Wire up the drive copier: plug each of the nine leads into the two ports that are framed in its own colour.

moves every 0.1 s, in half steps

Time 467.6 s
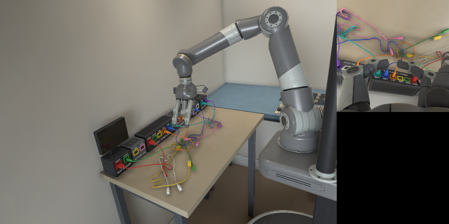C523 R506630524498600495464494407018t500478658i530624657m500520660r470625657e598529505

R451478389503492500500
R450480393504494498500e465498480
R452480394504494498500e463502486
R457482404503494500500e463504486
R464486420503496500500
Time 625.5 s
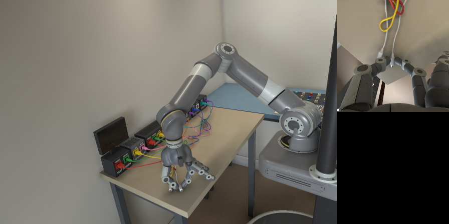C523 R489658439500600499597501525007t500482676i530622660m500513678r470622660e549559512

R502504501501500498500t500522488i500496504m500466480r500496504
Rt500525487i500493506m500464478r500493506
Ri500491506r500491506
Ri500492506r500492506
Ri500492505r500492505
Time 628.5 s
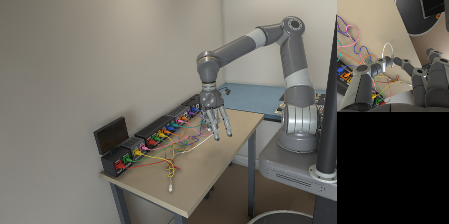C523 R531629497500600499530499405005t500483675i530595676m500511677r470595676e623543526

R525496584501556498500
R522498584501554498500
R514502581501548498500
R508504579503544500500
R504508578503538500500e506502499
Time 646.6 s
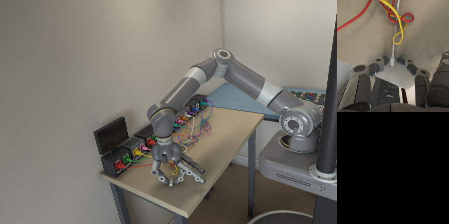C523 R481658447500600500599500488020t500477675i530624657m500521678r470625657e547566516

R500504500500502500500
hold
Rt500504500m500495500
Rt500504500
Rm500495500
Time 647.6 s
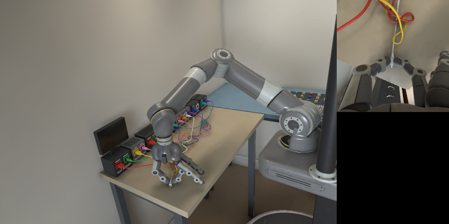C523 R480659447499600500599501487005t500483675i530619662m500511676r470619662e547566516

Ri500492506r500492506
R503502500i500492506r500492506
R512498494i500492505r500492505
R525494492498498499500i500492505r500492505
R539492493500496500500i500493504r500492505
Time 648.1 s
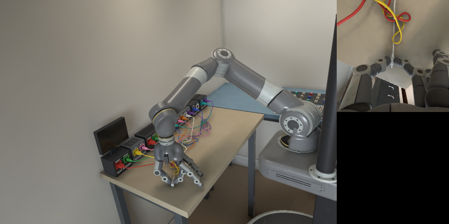C523 R483658446500600500599500488005t500483675i530607670m500511676r470607670e548565517

R552494496i500493504r500492505e525490517
R561496498498498499500
R563498502i500495502
R562498506501498498500
R561498511i500496502
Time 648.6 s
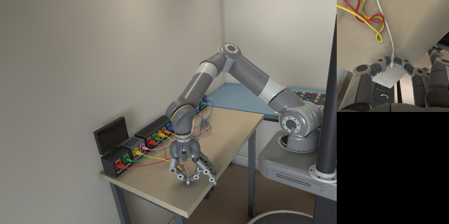C523 R500657446500600500600500490005t500483675i530598675m500511676r470599675e557561522

R560500518498498499500e540496530
R558500524498498499500e542500534
R554500525e544496528
R550502525e544496525
R541502528e541498523
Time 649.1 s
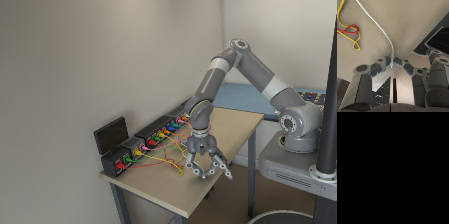C523 R515657452499600500600500491005t500483675i530596676m500511676r470599675e569559530

R528504533e536500522
R518504532501502498500e531502519
R512504530501504498500
R509506528
R508504525500502500500
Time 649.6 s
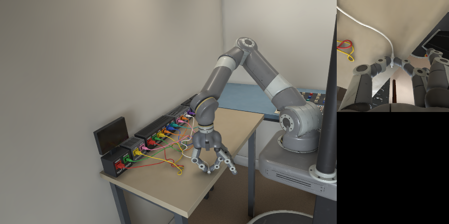C523 R520658461500600500599500490005t500483675i530596676m500511676r470599675e578560535

R506502515
hold
hold
hold
hold
R499500502500502500500t500513495m500482492
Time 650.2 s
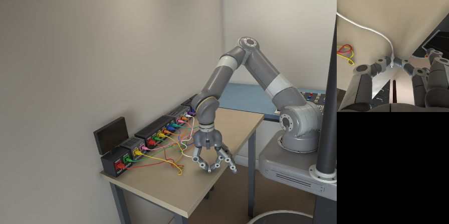C523 R521659463500600500599500489005t500483675i530596676m500511676r470599675e580560536

Rt500499500m500499500
Rt500498500m500501500
Rt500497500m500502500
Rm500501499
R500498500
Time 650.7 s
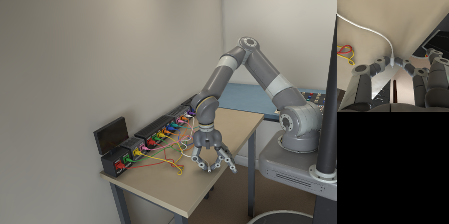C523 R521659463500600500599500488011t500480675i530596676m500514677r470599675e580560536

R500490500
R500478500
R498472506500502500500
R493472515500506500500t500501500i500513493m500503501r500512493
R485476531500512500500t500500501i500517490m500504501r500518488
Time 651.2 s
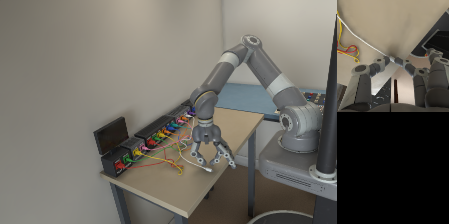C523 R520653464500600500599500486012t500480675i530599675m500515677r470602674e584558536

R481480546500518500500i500516490r500518488
R474480561500524500500t500499501i500515489r500513491e527500509
R469478570500528500500t500499500i500513490r500509493e527500509
R467478573500530500500m500501501e523498503
R467478573501530498500i500505496r500503497
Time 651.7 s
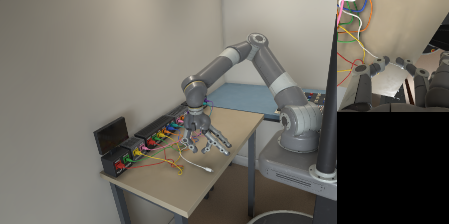C523 R513647481500600499593500463016t500479676i530622659m500518678r470623659e591557538

R469478570501528498500r500502498
R471480564502526501500
R478484549502520501500
R485490534502514501500
R491496518
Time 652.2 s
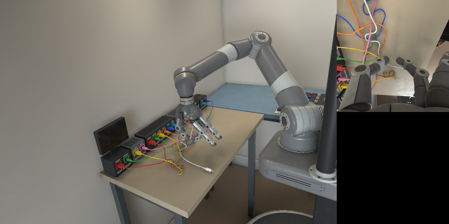C523 R506642497500600499583500444017t500479676i530625657m500519678r470624657e594555537

hold
hold
hold
hold
hold
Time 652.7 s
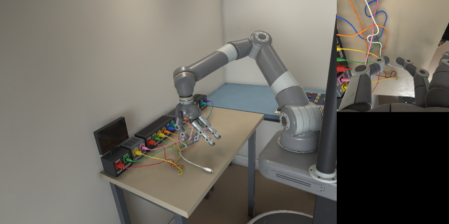C523 R505642498500600500583500444017t500479676i530625657m500519678r470624657e594555537

hold
hold
hold
hold
hold
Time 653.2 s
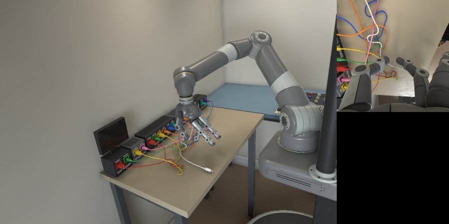C523 R505642498500600500583500444017t500479676i530625657m500519678r470624657e594555537

hold
hold
hold
hold
hold
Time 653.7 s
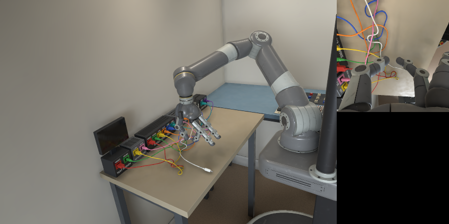C523 R505642498500600500583500444017t500479676i530625657m500519678r470624657e594555537

R499500502500502500500
R493506512500504500500e493508505
R485512522500504500500e489514507
R481518531500506500500e487514507
R478518534500508500500
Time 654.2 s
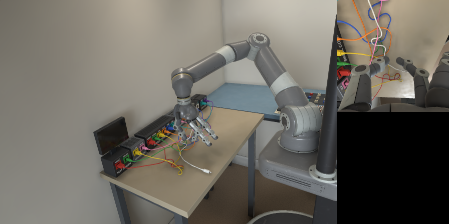C523 R502644502500600500581500441017t500479676i530625657m500519678r470624657e593558539

R481516531500506500500
R483514525500504500500
R490508515
hold
hold
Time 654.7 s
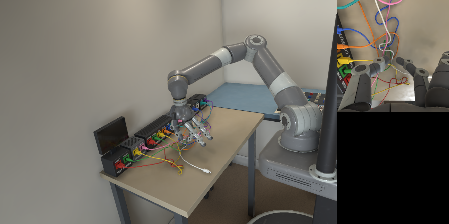C523 R499647507500600499579500438017t500479676i530625657m500519678r470624657e590559540

hold
hold
R497512495
R495526491
R495530491
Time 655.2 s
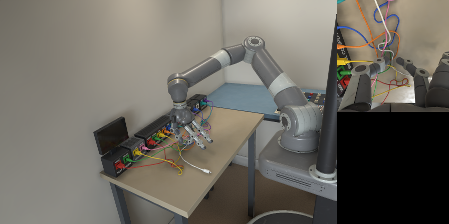C523 R498651506500600500579500438017t500479676i530625657m500519678r470624657e589560540

R497526495
R498524499
R500520500e495514509
R500510500e498512506
hold
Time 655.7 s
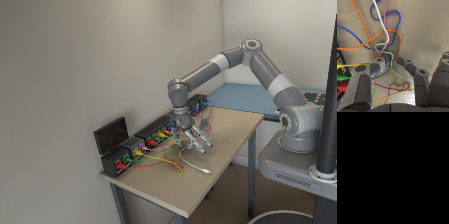C523 R498656506500600500579500438017t500479676i530625657m500519678r470624657e587563541

hold
R500500500
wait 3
Rt500505500m500494500
R500502500
Rt500505500m500494500
